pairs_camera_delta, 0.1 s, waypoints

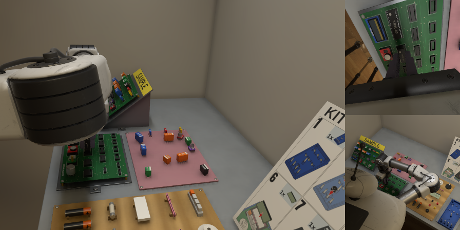R -225 73 764, -7 91 41, 96 -4 26, 15. Camera 1293, 7 -91 -41

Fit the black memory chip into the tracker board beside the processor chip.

position x=-1 y=+2 z=+2 rotation rx=+0.1 ry=-0.3 rz=-0.1 grip=-15
